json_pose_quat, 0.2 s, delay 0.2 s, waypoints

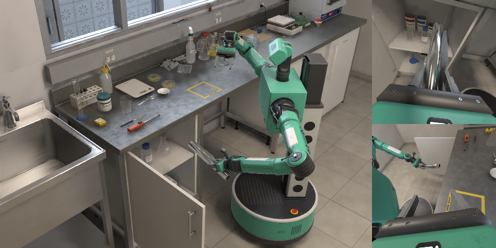R 372 -215 1090, 26 72 -64, 94 -35 -2, 84. L 453 295 734, 59 -66 -46, -74 -67 1, 48. Camera 611 2112 2155, 0 -84 -54, -100 1 0
{"right": {"position": [0.372, -0.215, 1.090], "rotation": [0.248, -0.748, -0.512, -0.342], "gripper": 0.084}, "left": {"position": [0.453, 0.295, 0.734], "rotation": [0.217, 0.782, -0.343, 0.473], "gripper": 0.048}}

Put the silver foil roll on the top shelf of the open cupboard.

{"left": {"position": [0.458, 0.297, 0.727], "rotation": [0.213, 0.783, -0.337, 0.478], "gripper": 0.043}}
